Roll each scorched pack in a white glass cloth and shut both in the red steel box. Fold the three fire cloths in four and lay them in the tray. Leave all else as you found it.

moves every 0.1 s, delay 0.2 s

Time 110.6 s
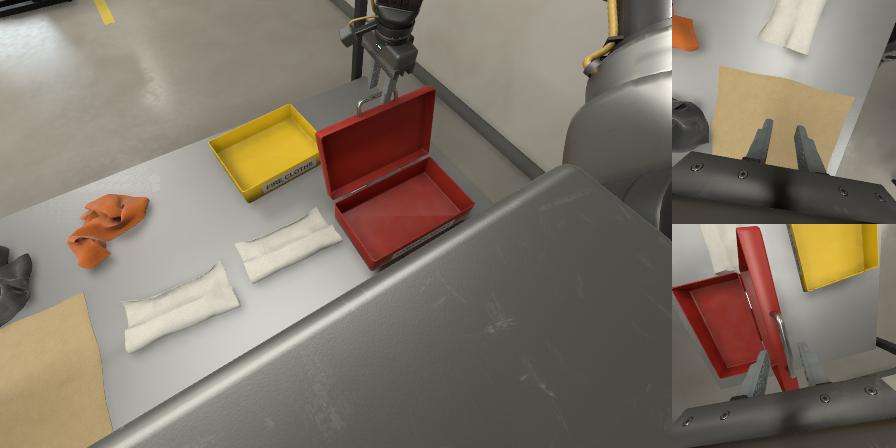C561 R524610391495600508451491586040e578522356 L352644256512599508551501414031e346546197 E469561

R495501470496500500503
R491505455495500500500
R488507447495500500503
R485507448495500500500
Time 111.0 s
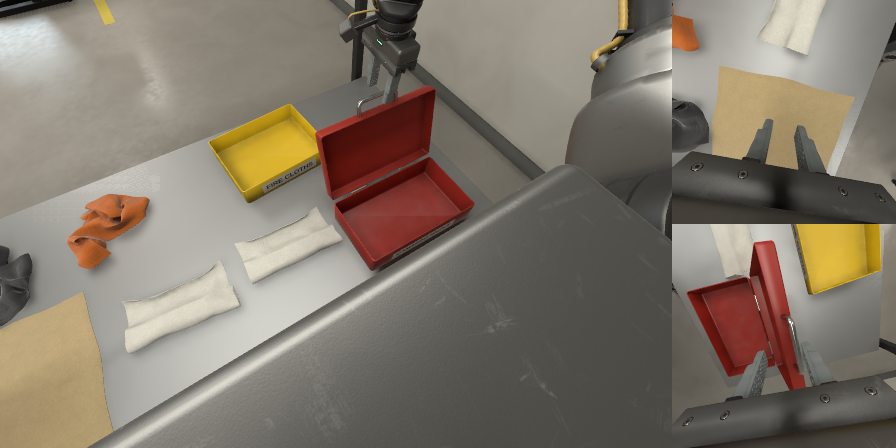C561 R523608384495600505450493587047e579522356 L352644256512599508551501414031e346546197 E469561

R482508452496500500503e489499503
R479512459496500501500
R478515464497500502504
R476520466
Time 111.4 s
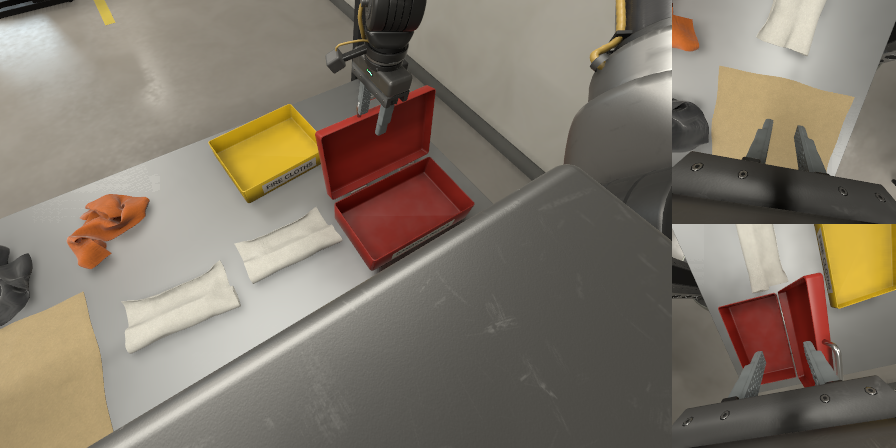C561 R517611365495600499451498587053e577522357 L352644256511599508551501414031e346546198 E469561

R475523467499500502503
R473526468499500502500
R473528469498500502504e467517508
R473531470498500503500e464519506
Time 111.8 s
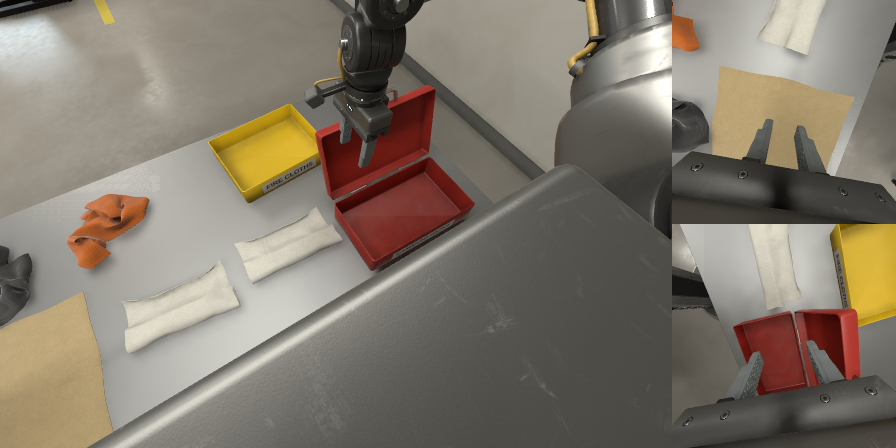C561 R506619350493600497451499587060e565528361 L352644256511599508551501414031e346546197 E469561

R474532472499500503503e465523505
R475532475499500502500
R475532478499500502503
R477531482499500502500
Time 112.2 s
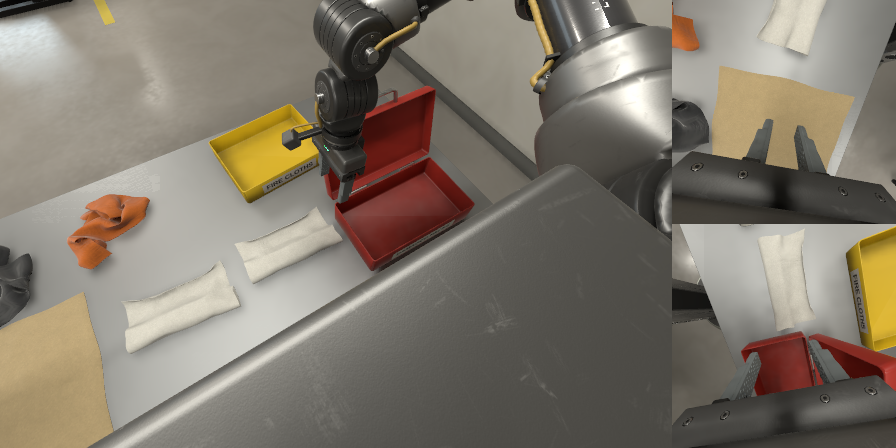C561 R497630339491599495451500587067e555534362 L352645256511599508551501414031e346546197 E469561

R479530485499500502500
R481529487
R482528489
R483528491e476522495
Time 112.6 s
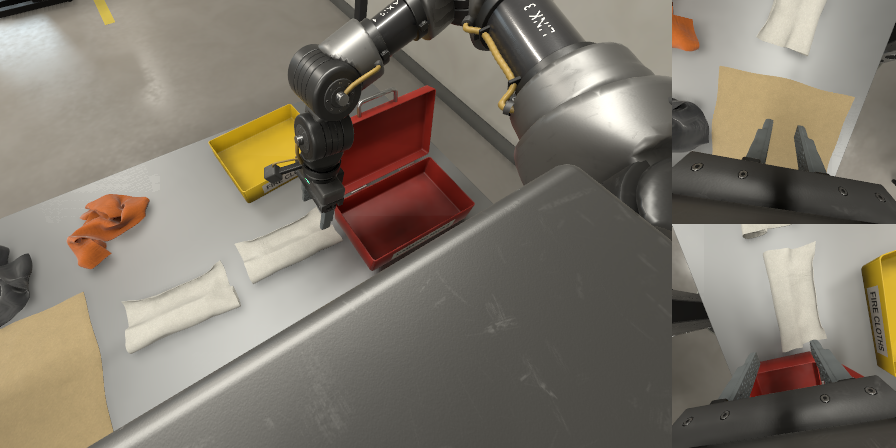C561 R487644331488599494451500587070e540547363 L352645256511599508551501414031e346546197 E469561

R483529492500500501503e479521495
R484529493
R484529495500500500504
R486528498
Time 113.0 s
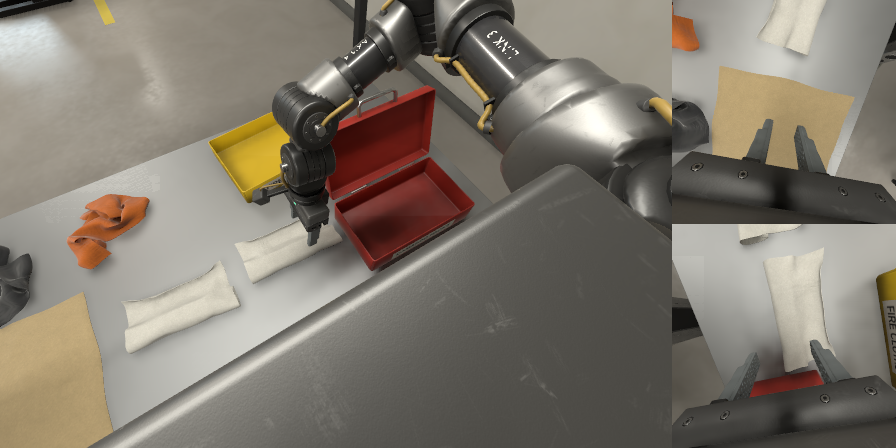C561 R480655328488599493451500587070e532556361 L352644256511599508551501414031e346546197 E469561

R488527499
R491521500
R494514501
R497506501
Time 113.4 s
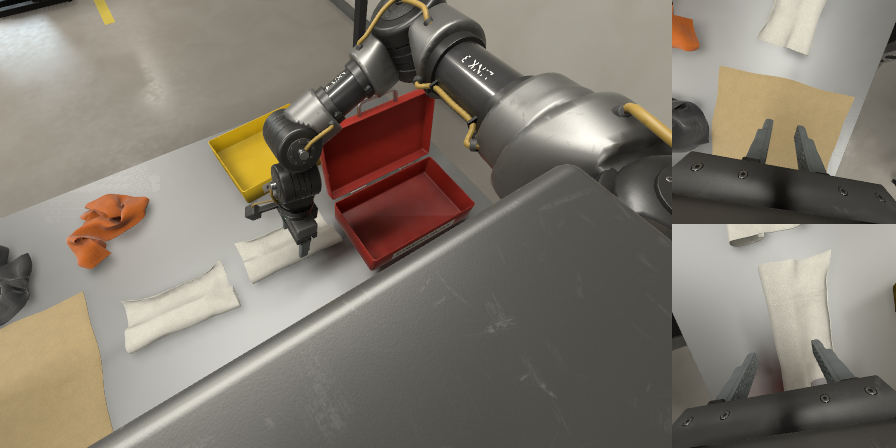C561 R475666327488599493451500587074e526564358 L352644256511599508551501414031e346546197 E469561

hold
hold
R500503500
R500507500
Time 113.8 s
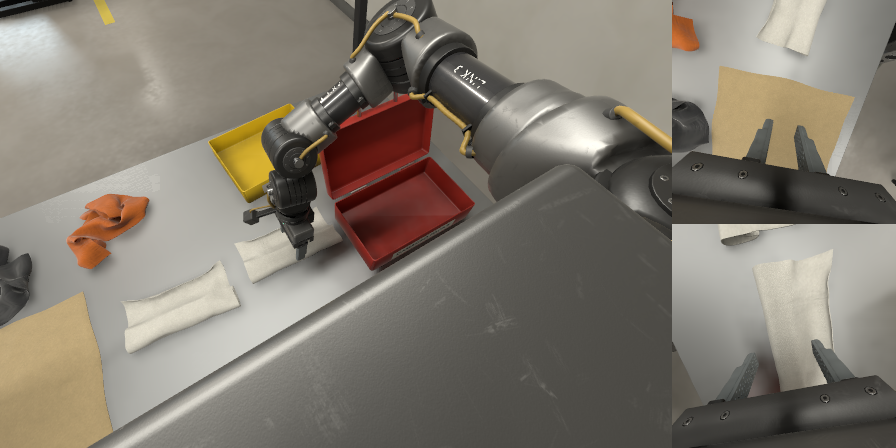C561 R473668327488599493451500587074e526566358 L352644256511599508551501414031e346546197 E469561

R500513500500501500500
R499517500500502500497
R499518500500502500500
R500518500500502501500
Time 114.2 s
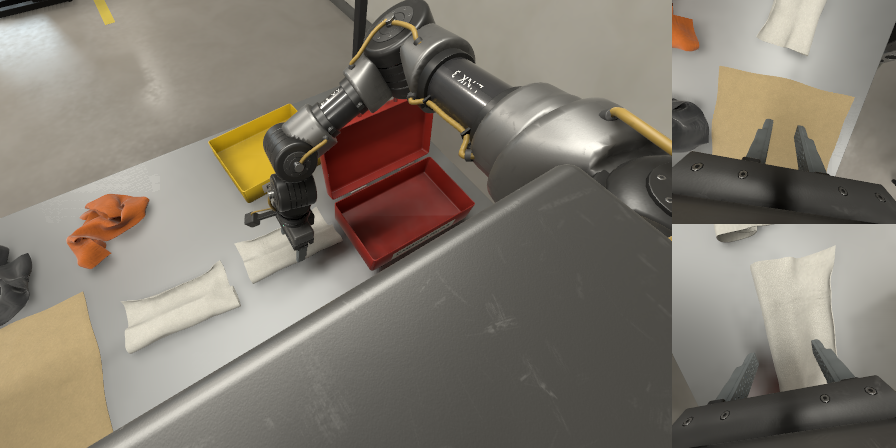C561 R473673327488599493452500588074e525569357 L352644256512599508551501414031e346546197 E469561

R500517501
R501516500500501500500e497509496
R500513500
R500511500
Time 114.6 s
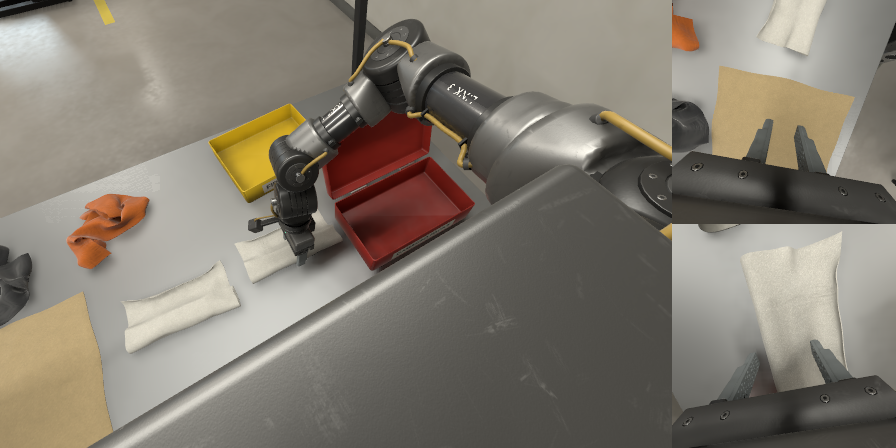C561 R473680327487599494454500589071e525574356 L352644256511599508551501414031e346546197 E469561

R500508500
R500504500
hold
hold
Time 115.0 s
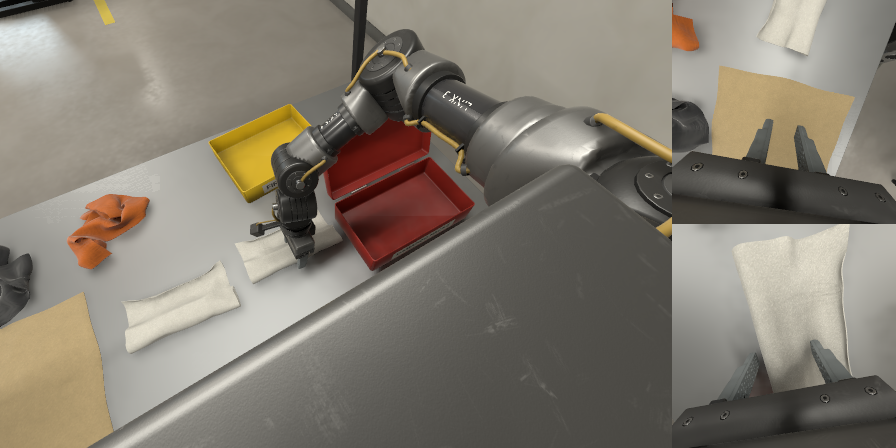C561 R473683327488599494454500589071e525577355 L352645256512599508551501414031e346546197 E469561

R500500500
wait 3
R500500500500500500495
hold
R500500500500500500495
R500500500500500500495
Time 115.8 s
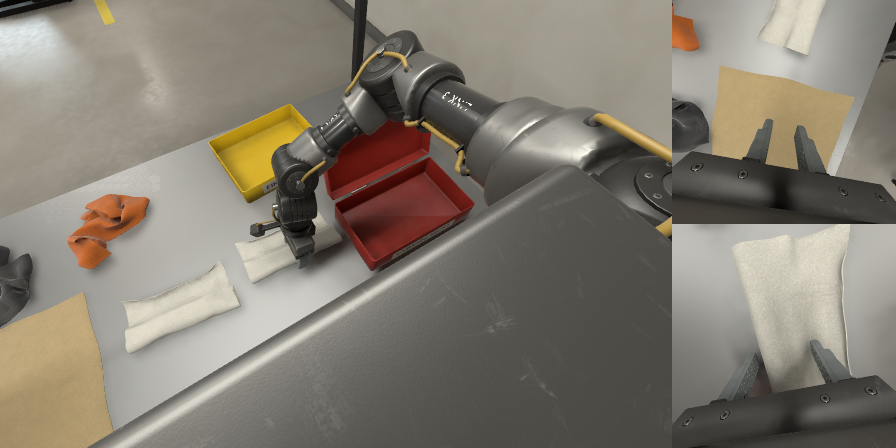C561 R473684327488599494454500589066e525577355 L352645256511599508551501414031e346546197 E469561

hold
R501500500500500500495
hold
R500500500500500500495
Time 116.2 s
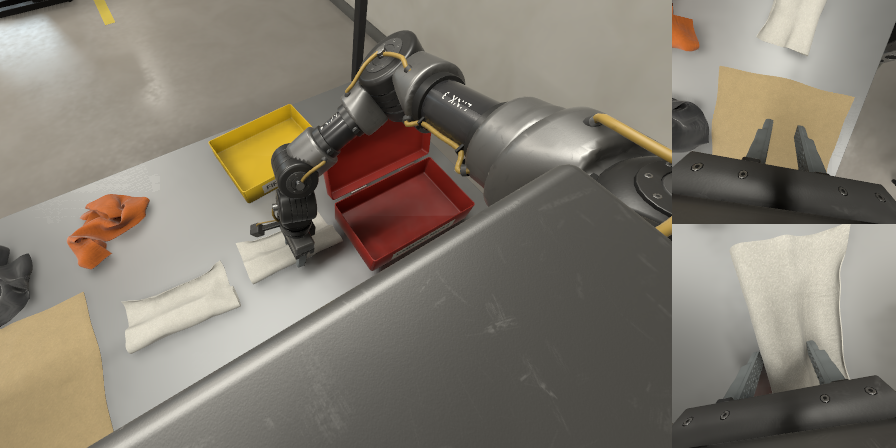C561 R473684327488599494454500589057e525577355 L352645256512599508551501414031e346546197 E469561

hold
R500500499500500500495
hold
R500500500500500500495
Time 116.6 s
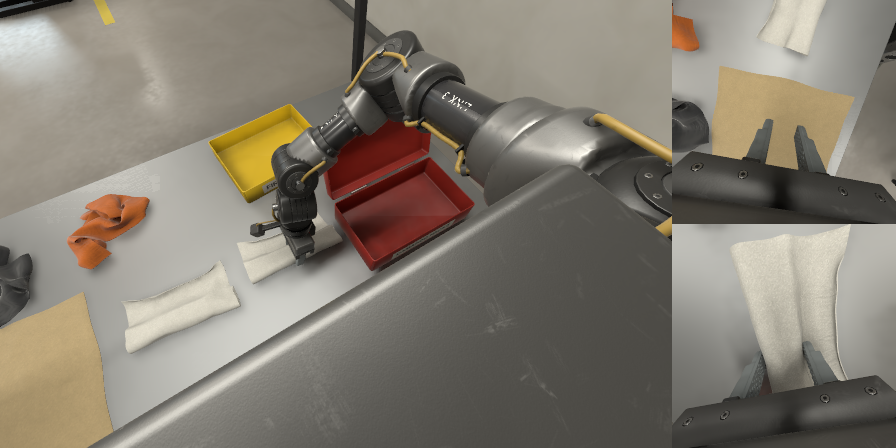C561 R473684327488599494454500589047e525577355 L352645256511599508551501414031e346546197 E469561

hold
R500500500500500500495
hold
R500500500500500500495
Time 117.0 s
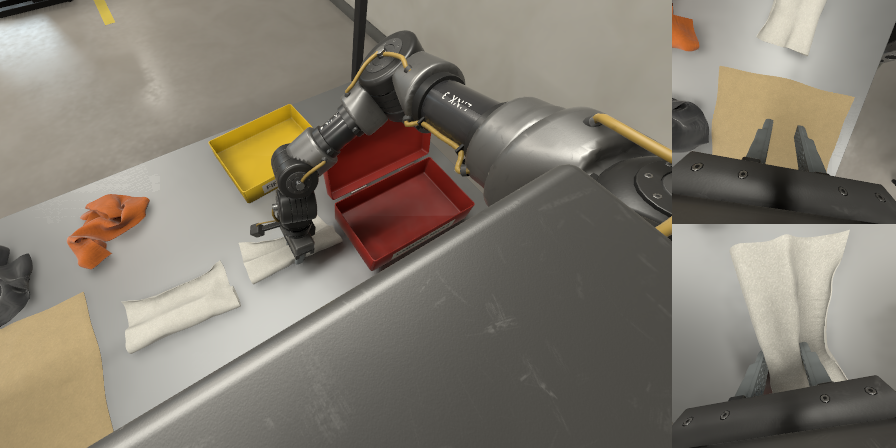C561 R473684327488599494454500589043e525577355 L352645256511599508551501414031e346546197 E469561

hold
R501500500500500500504
hold
hold
R500500500
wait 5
R500498500
R500496500
R500490500
R501485499
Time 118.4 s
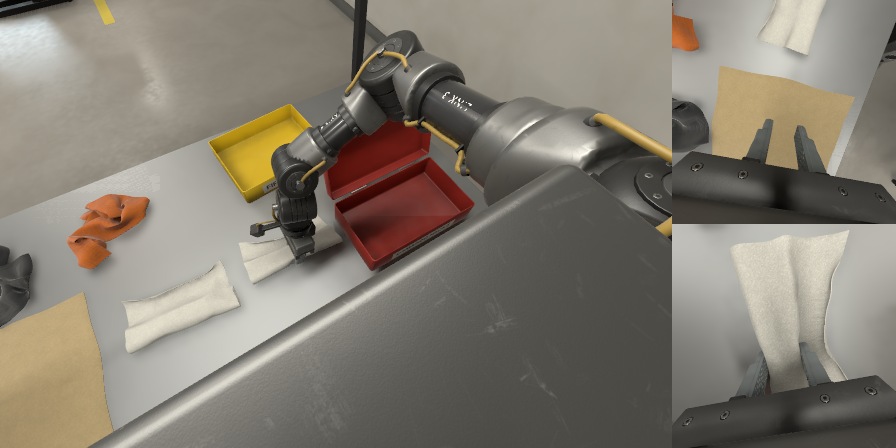C561 R473683327488599494454500589042e525576355 L352645256512599508551501414031e346546197 E469561

R501481498
R502480497
R502479497
R503478496
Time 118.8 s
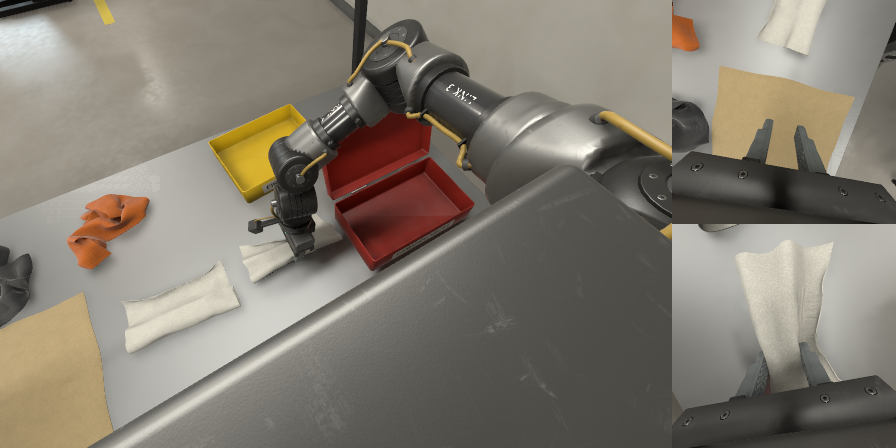C561 R473677327488599494454500589042e525572356 L352645256512599508551501414031e346546197 E469561

R503477495e501484504
R504476495500499500500e500481504
R505476493e500480504
R506475492500499500500
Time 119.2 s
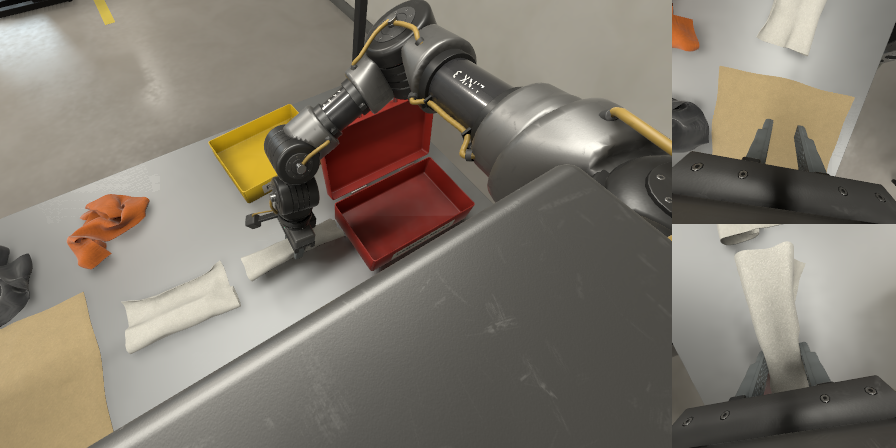C561 R475668325488599494453500588042e526566358 L352645256512599508551501414031e346546197 E469561

R508474491500499500500
R509472490500498500500
R510472489
R509473488
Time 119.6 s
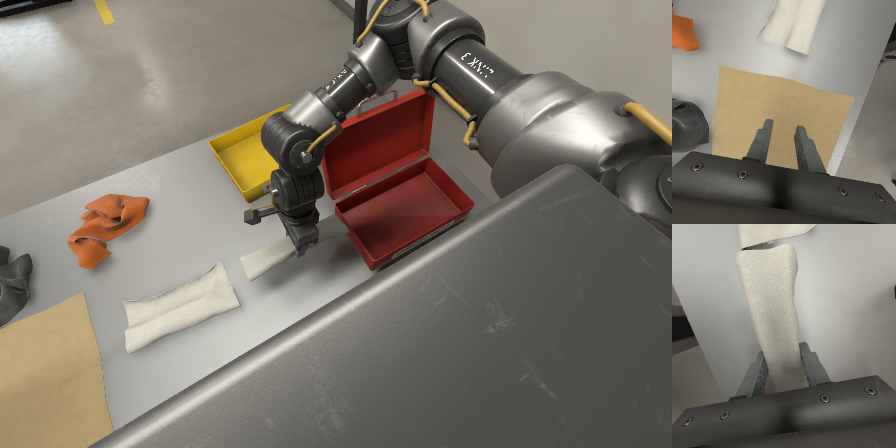C561 R477659322487599494452499588042e527561359 L352645256512599508551501414031e346546197 E469561

R508479490500499500500
R505486493
R503493497
hold
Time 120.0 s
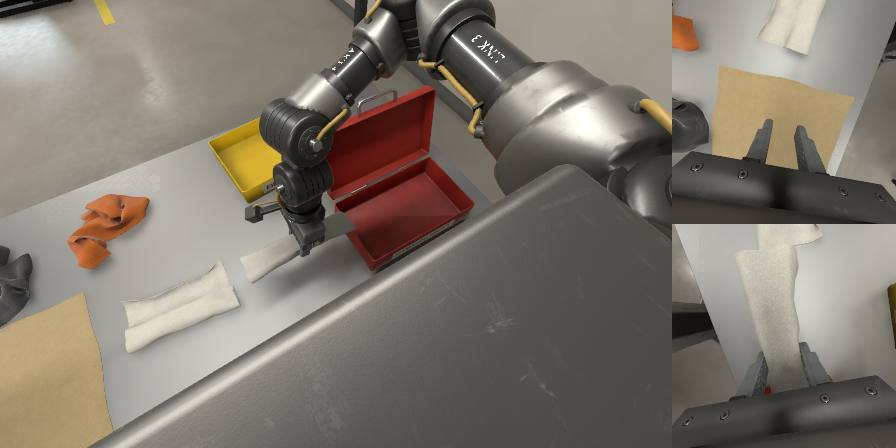C561 R480650318487599494451499587042e528554360 L352645256512599508551501414031e346546197 E469561

hold
hold
hold
hold
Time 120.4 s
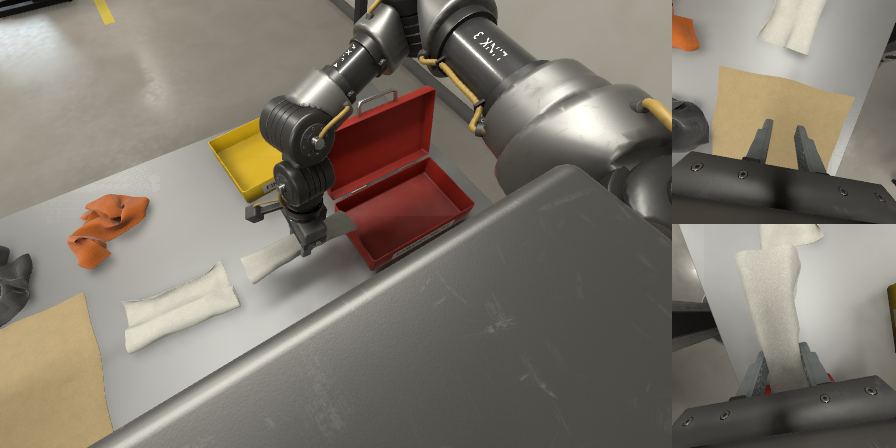C561 R481649318488599494451499587042e528552360 L352645256512599508551501414031e346546197 E469561

hold
hold
hold
hold
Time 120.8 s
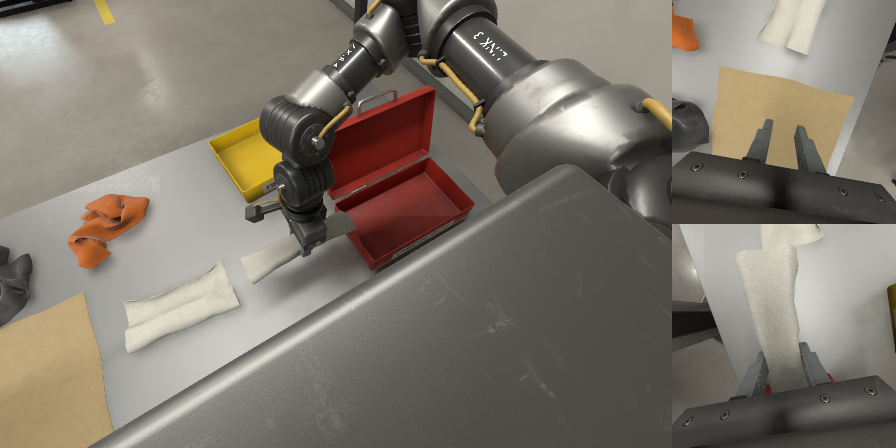C561 R481649318488599494451499587042e528552360 L352645256512599508551501414031e346546197 E469561

hold
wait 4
R504497501
R510494502
R519491505
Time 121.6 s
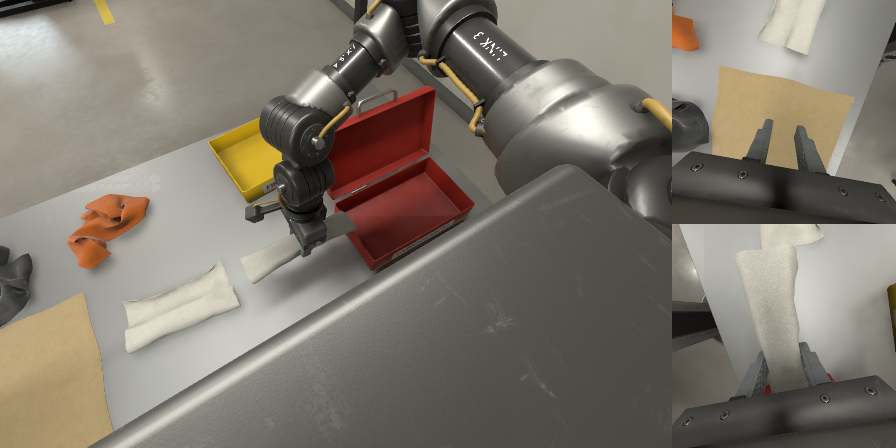C561 R481649318488599494451499587042e528552360 L352645256512599508551501414031e346546197 E469561

R526488507
R532487509e533486506
R534488511e537487506
R536491513e542491505
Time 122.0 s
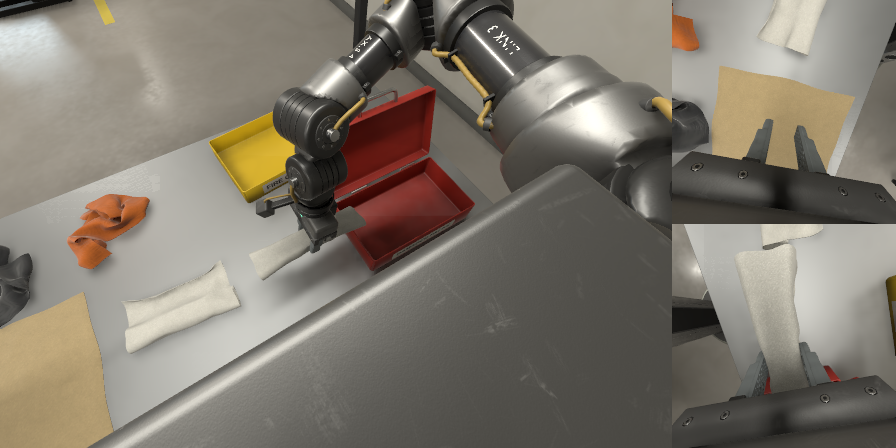C561 R488645319487599494451499587042e538549362 L352645256512599508551501414031e346546197 E469561

R537494513e545494503
R539496515
R542499517
R546500520500499499500
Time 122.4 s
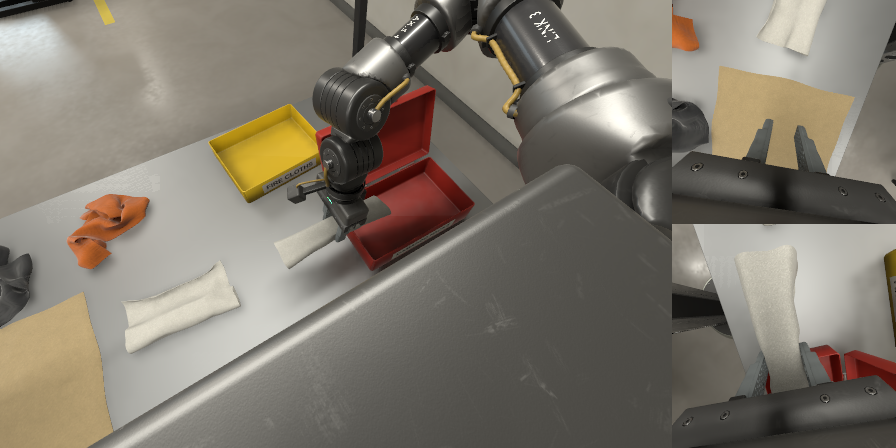C561 R502642324487599494451499587042e556546363 L352645256512599508551501414031e346546197 E469561

R548500522
R549500523
R549501523e564499479
R547502521e557499477
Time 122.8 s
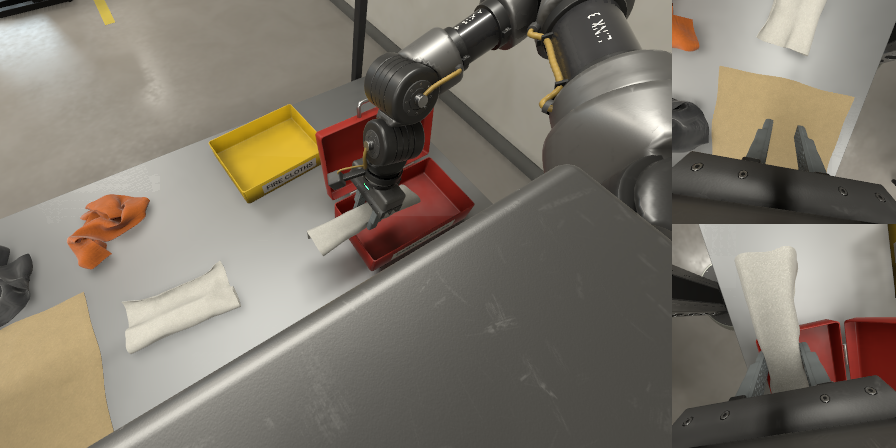C561 R520643332488599493450500586042e581547359 L352645256512599508551501414031e346546197 E469561

R542502519e550501476
R536502517e541502478
R530502515e533506481
R523505511e525507484
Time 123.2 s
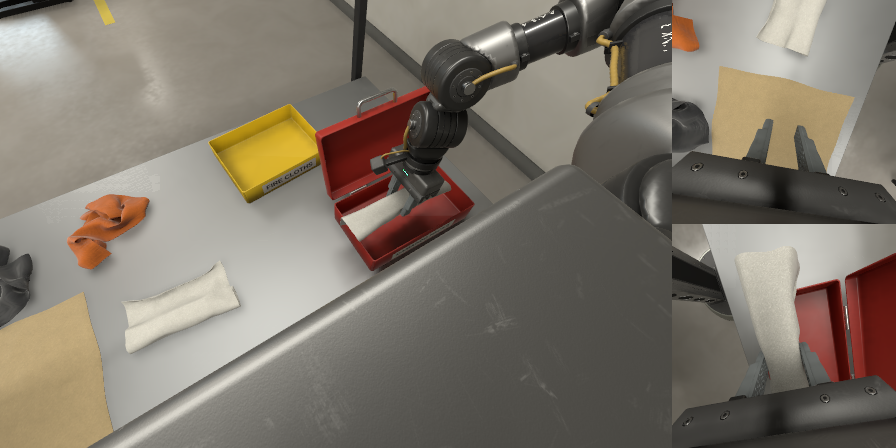C561 R538643340488599493450500587042e602546350 L352644256511599508551501414031e346546197 E469561

R517511508
R513517507
R510522505
R507525503
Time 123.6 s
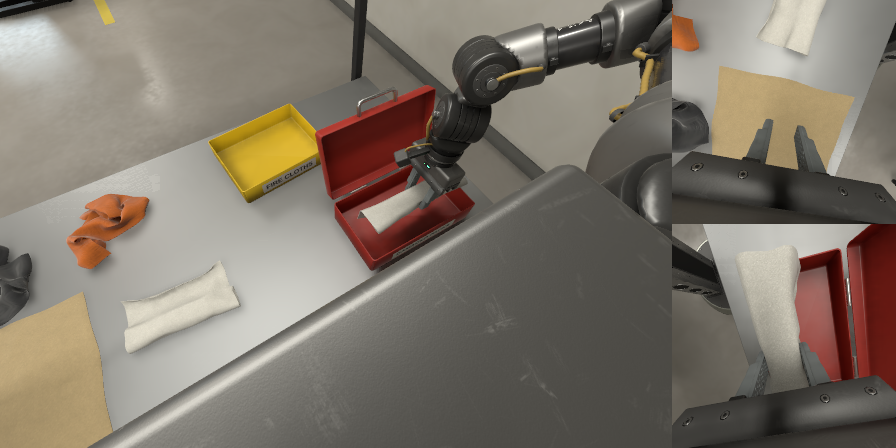C561 R546646345488599493450500586042e609549345 L352644256511599508551501414031e346545197 E469561

R504525502
R501523501
R500521501
R499520501
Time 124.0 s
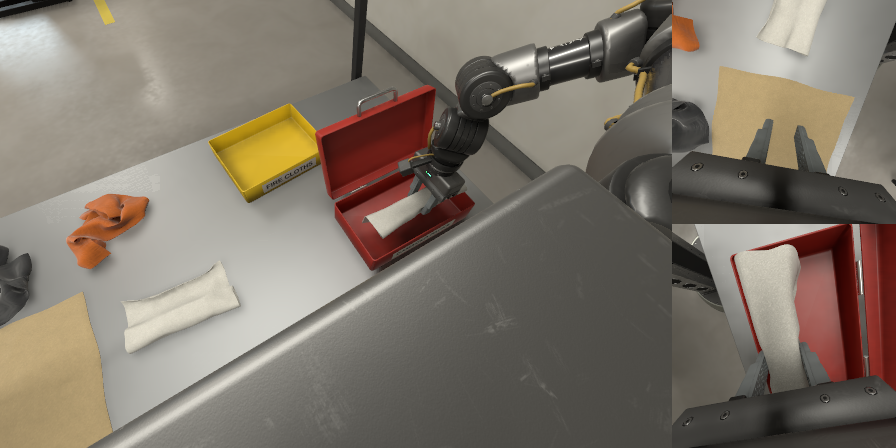C561 R549655346488599493450500586042e608553345 L352644256511599508551501414031e346545197 E469561

R499519501
R499518502
R498516503
R497515504501500501500
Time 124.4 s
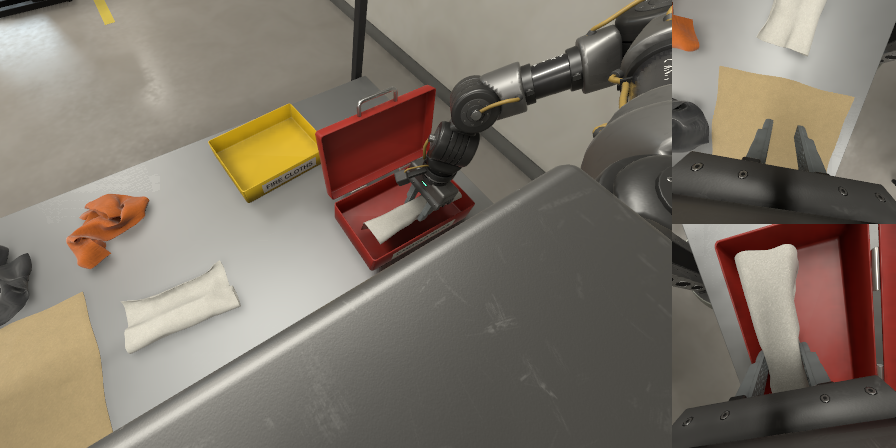C561 R549664346488599493450500587042e605558347 L352644256511599508551501414031e346545197 E469561

R496513507502500501500
R494512510503500502500
R492512512
R492511513502500501500e489503506
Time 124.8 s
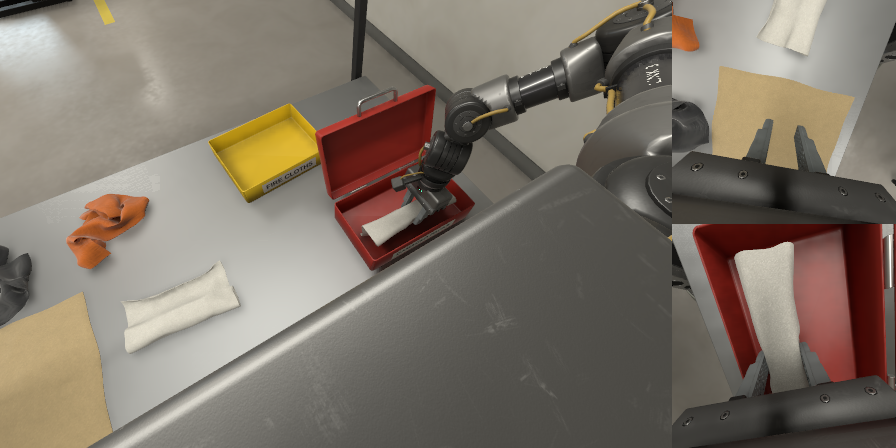C561 R547670349487599495450498587042e602561348 L352644256511599508551501414031e346545197 E469561

R492510513502501501500
R492509513503500501500
R493509512502500501500
R493507511
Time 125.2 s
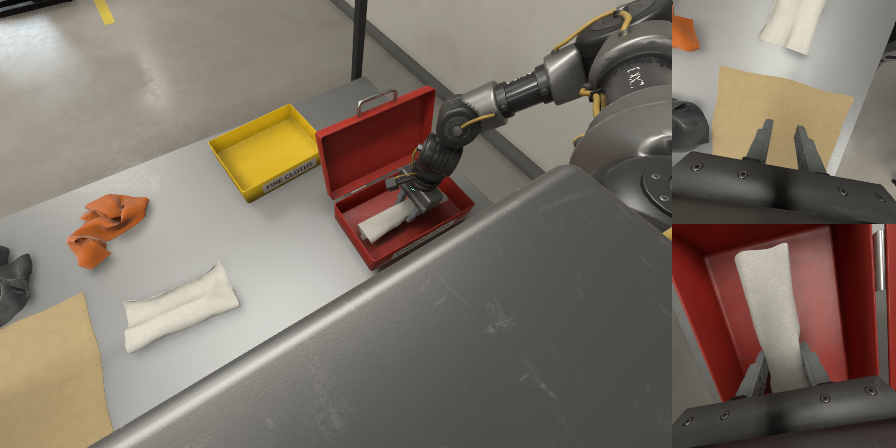C561 R544675354485599498450495587042e598563350 L352645256511599508551501414031e346546197 E469561

R494507510
R494507510
R494507509
R495506509
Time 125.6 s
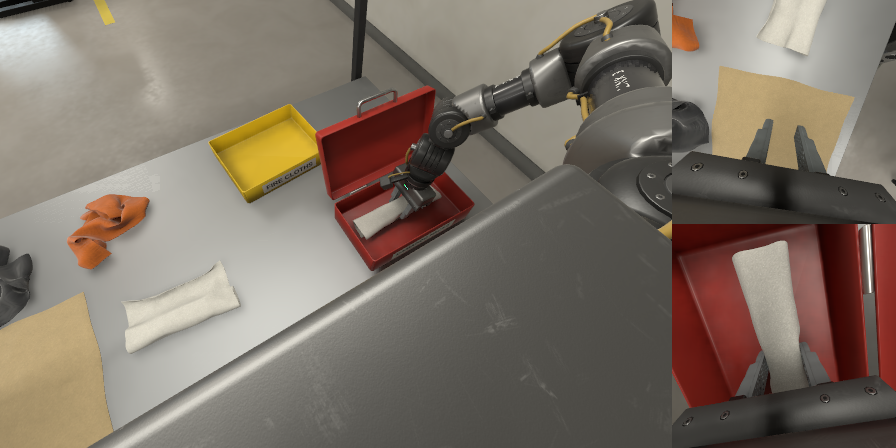C561 R542679358485599499450493586042e594566352 L352645256511599508551501414031e346546197 E469561

R495505509
R496504509
R496504508
R497503506
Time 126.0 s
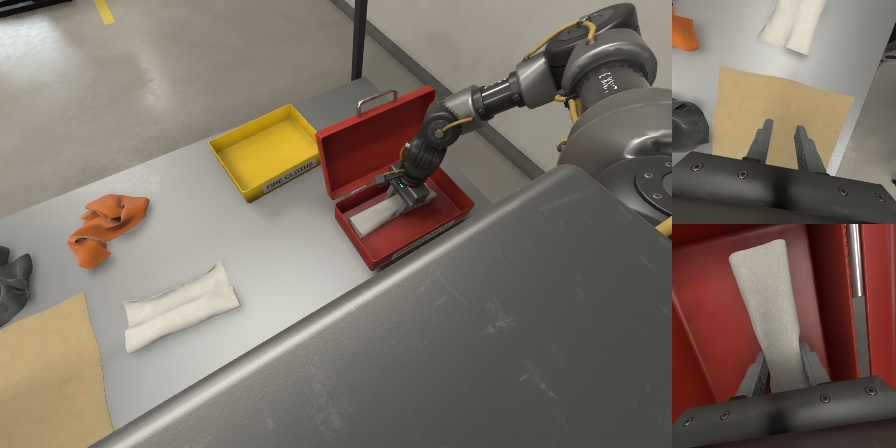C561 R539681362485599499450493586042e591567353 L352645256511599508551501414031e346546197 E469561

R497501504
hold
R499501502501500501500
hold
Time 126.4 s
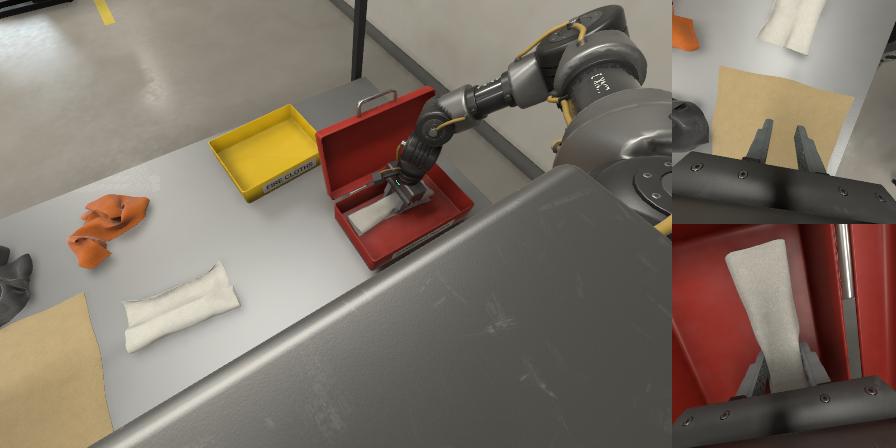C561 R539682364485599499450494586042e590568354 L352645256511599508551501414031e346546198 E469561

hold
hold
R500501501501500500514
hold
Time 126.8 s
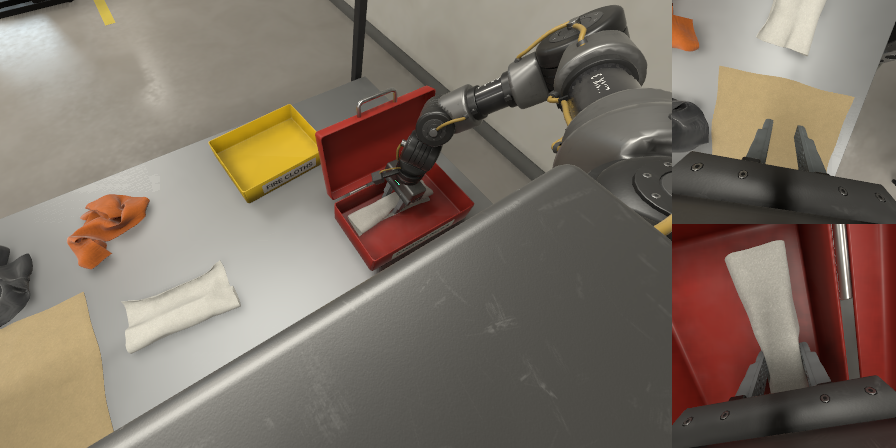C561 R538682364484599499450493586042e590568354 L352645256511599508551501414031e346546198 E469561

hold
R500501501
hold
hold
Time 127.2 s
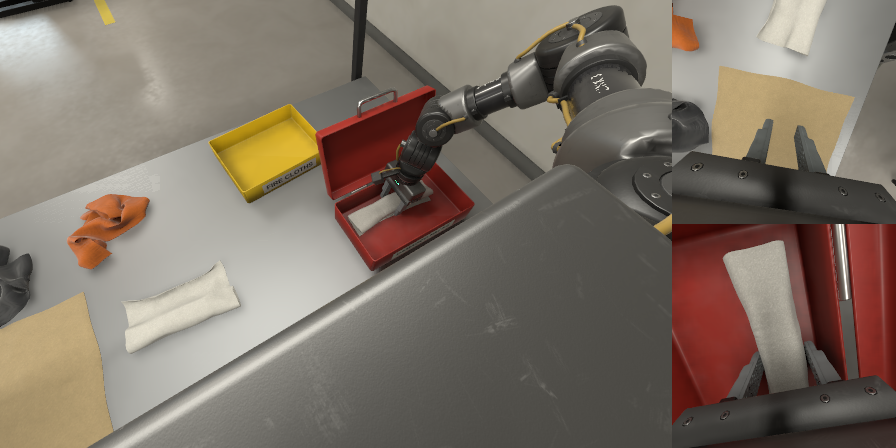C561 R538683364484599499450493586056e590568353 L352645256512599508551501414031e346546197 E469561

hold
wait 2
R500498500
R500496500
R500491500
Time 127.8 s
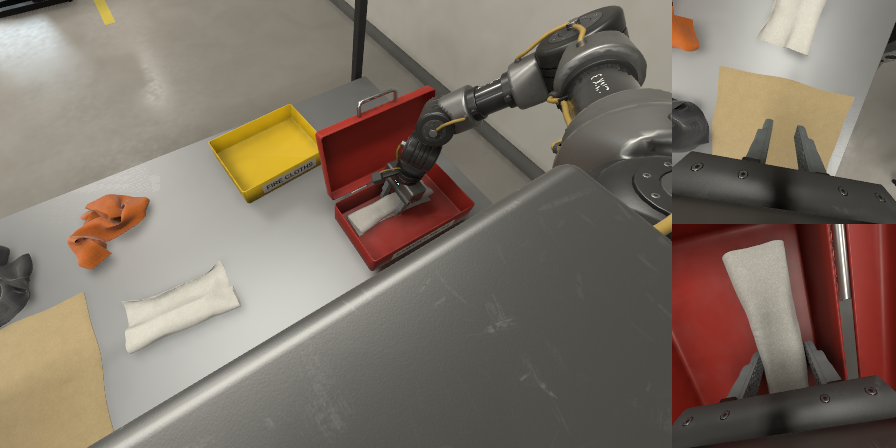C561 R538682364484599500450492586056e590568353 L352645256511599508551501414031e346546197 E469561

R500486499
R500481499
R501478499
R501475496499500500500e507482500
